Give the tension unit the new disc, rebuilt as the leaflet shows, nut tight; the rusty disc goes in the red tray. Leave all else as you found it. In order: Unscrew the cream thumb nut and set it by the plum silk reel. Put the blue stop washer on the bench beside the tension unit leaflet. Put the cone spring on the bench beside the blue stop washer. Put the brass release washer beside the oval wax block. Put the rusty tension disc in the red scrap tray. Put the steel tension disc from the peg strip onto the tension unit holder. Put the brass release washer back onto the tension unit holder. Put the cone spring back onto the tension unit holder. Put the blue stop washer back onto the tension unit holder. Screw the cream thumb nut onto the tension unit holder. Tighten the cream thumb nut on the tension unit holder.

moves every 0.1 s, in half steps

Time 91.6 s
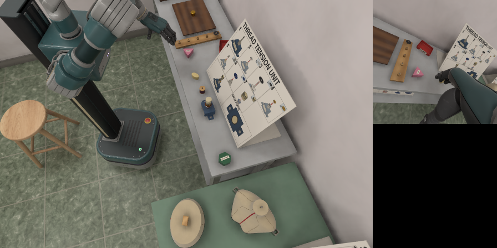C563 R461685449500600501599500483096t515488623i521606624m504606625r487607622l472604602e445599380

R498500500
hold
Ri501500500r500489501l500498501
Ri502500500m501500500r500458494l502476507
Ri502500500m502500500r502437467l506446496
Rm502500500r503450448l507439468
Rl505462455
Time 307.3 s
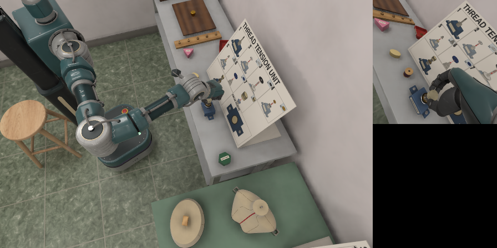C563 R511698372499600499573501569016t515531624i524562625m507562626r490543556l478542551e425646311

R496502501500586500500
R496502501500586500500
R496502501500590500500
R498502500500600500500
R498502500498608500500
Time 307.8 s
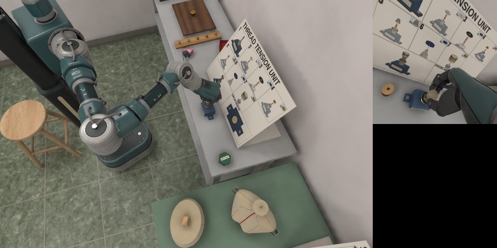C563 R511698372499600500599501487016t516532624i524562625m506562625r490543556l478542551e429646314

R498504500498612500500
R498504500498612500500
R498504499498612500500
R498502499498594500500
R498502499496566501500
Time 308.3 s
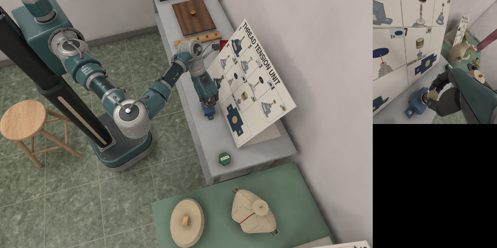C563 R511698372500600501553501415016t516531624i524562625m506562625r490543556l478542551e449650327

R496502499498544500500
R496504499498536500500
R498504499498534500500
R498504499499534502500
R498502499500536500500
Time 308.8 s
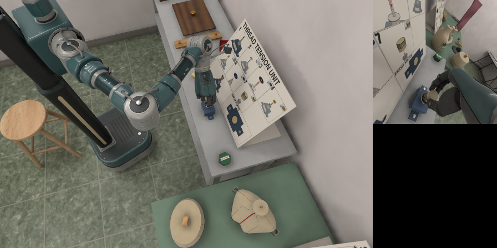C563 R511698372500600500517500401016t516531624i524562625m506562625r490543556l478542551e455649334

R496504499500552500500
R497502497498572500500e526436541
R497502497498570500500e525442541
R497502497498542500500
hold
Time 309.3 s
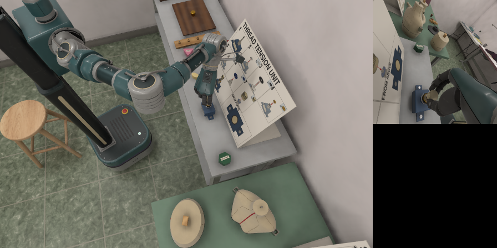C563 R511698372500600499467500406016t516531624i524561625m506562625r490543556l478542551e461637341

Rt500520493
hold
R496502499t500512497i499496499m500494498
R496502501500494500500t500502500i500499500m500499500
R496500501500486500500t500499500i500501500m500501500
R496500501500476500500t500499500i500502500m500502500
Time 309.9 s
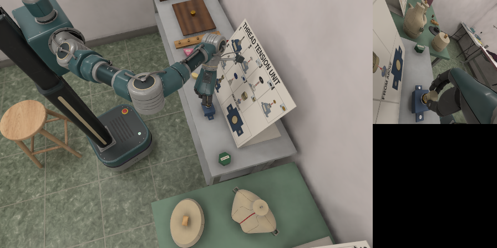C563 R511698372500600500472500404019t516528625i524562625m506562625r490543556l478542551e460637341

R496500501500456500500t500499500i500502500m500502500
R496500501500424500500t500498500i500503500m500503500
R496498501500400500500t500494499i500507500m500507500r500498502l500499502
R496498501500392500500r500499504l500499503
R497498503500390500500t500497499r500497505l501498506
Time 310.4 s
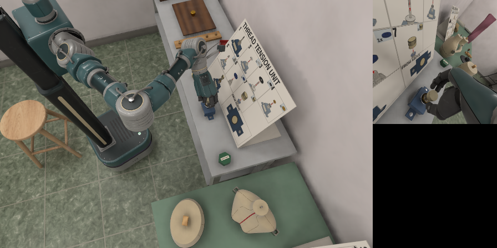C563 R510699372499600500547500412032t516523624i524569625m506570625r490541559l478541553e452643330

R498498500500388500500r500499506l500500504
R498496500500388498500t499500500m500501500r500500504l500500502
R496496501501390498500r500501503l500500502
R496498501502392500500r500500502e417558456
R498500500502392500500r500500502
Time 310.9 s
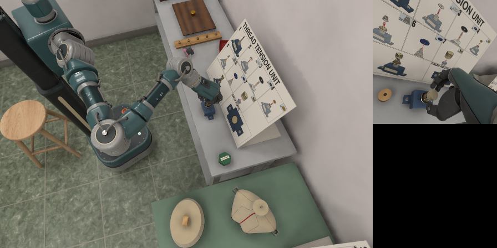C563 R510699372499600499600501492033t515522624i524570625m506571625r490541565l478540558e431657315

R498500500502394500500l500500501e447514476
R498498499502402500500r500500501
R500496500502406500500l501500501
R502498500502406500500
R500500500502406500500
